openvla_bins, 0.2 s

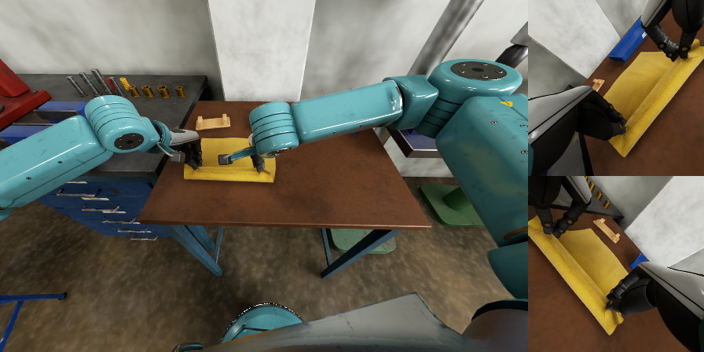R -15 -27 491, 0 63 78, -15 -77 62, 0, tips 14 41 125, 22 50 126, 4 49 127. L -192 -34 497, 0 63 77, -25 75 -61, 0, tips 14 -41 125, 22 -49 125, 5 -50 125. Base. Camera 1271, 0 -63 -78

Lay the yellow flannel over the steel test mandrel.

128 124 134 128 128 128 0 128 128 128 128 128 128 128 128 128 128 123 133 128 128 128 0 128 128 128 128 128 128 128 128 128 128 128 128
